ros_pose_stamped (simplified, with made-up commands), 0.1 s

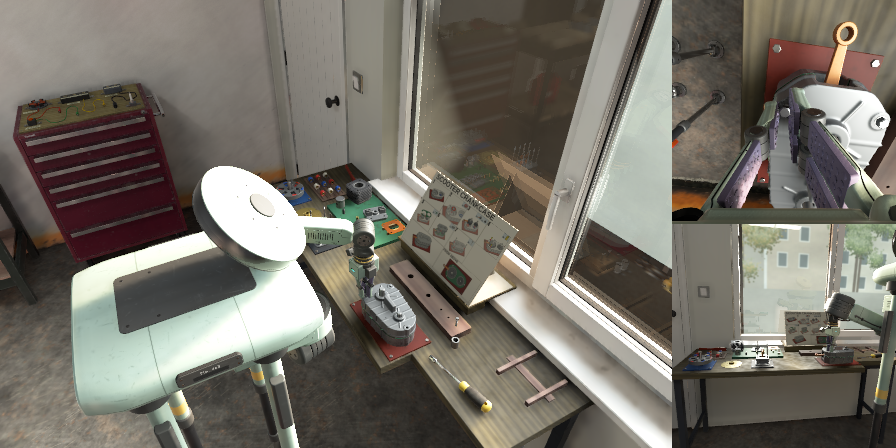R 505 210 99, 0 0 -100, 99 15 0, 9. Base. Camera -6 -764 1209, 32 73 -60, 90 -43 -4
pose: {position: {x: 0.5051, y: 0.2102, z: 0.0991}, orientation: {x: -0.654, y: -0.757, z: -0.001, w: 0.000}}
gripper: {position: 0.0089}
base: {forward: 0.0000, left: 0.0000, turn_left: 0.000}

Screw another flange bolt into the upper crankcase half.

pose: {position: {x: 0.5050, y: 0.2102, z: 0.0992}, orientation: {x: -0.817, y: -0.576, z: -0.001, w: 0.000}}
gripper: {position: 0.0063}
base: {forward: 0.0001, left: 0.0000, turn_left: 0.000}
